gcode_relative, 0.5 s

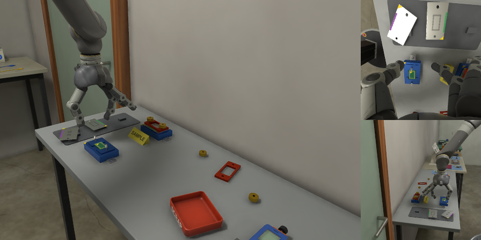R 490 378 91, 0 0 -100, 95 31 0, 68, tips 0 -55 176, 30 122 159, 0 37 178, -30 125 157. Camera 375 -474 457, 41 82 -41, 90 -43 4

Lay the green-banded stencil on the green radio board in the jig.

G91 G1 X2.5 Y26.9 Z0.2 A-0.1 B0.0 C0.6 S47.0
M100 (thumb) 0.0 11.4 0.1
M100 (middle) 0.0 -0.2 0.1
